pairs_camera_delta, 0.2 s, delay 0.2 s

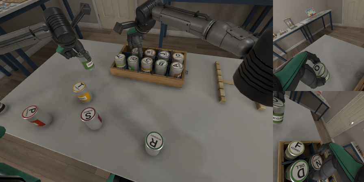R -1 -196 573, 12 57 81, -47 -69 55, 69, tips 15 3 125, 24 88 126, 6 86 125, -10 41 59, -22 40 53. L -235 -153 529, 21 38 90, 82 43 -37, 43, tips 15 -13 124, 24 -71 125, 6 -71 125, -9 -40 58, -21 -40 53. Base. Head 17 43. Camera 1244, -5 -61 -79

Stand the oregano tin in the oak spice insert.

R: position x=+18 y=-2 z=-37 rotation rx=-0.1 ry=-2.6 rz=-2.6 grip=+5 thumb thumb_x=+0 thumb_y=+0 thumb_z=-1 index index_x=+0 index_y=+4 index_z=+0 middle middle_x=+1 middle_y=+5 middle_z=+0 ring ring_x=+0 ring_y=-1 ring_z=+5 little little_x=+1 little_y=-1 little_z=+3 | L: position x=+75 y=-60 z=-22 rotation rx=+0.5 ry=+7.3 rz=+9.5 grip=-15 thumb thumb_x=+1 thumb_y=-17 thumb_z=-2 index index_x=-1 index_y=+8 index_z=-2 middle middle_x=+0 middle_y=+9 middle_z=-3 ring ring_x=-1 ring_y=-1 ring_z=-2 little little_x=+0 little_y=-1 little_z=-1 | base forward=+0 left=+0 turn_left=+0.0 | head pan=-0.1 tilt=-0.1
